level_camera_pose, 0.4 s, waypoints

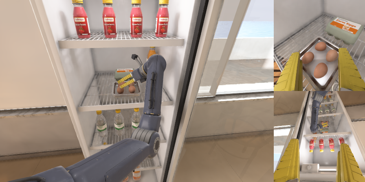R 19 -129 258, 0 77 64, -99 -7 9, 110. L -58 324 683, -62 60 50, 62 0 78, 104. Camera 394, 0 50 87, 100 0 0
R505468314500577564401493509110 L486581421438560550562500578104

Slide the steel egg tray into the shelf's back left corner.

L497584413442570542559500581104
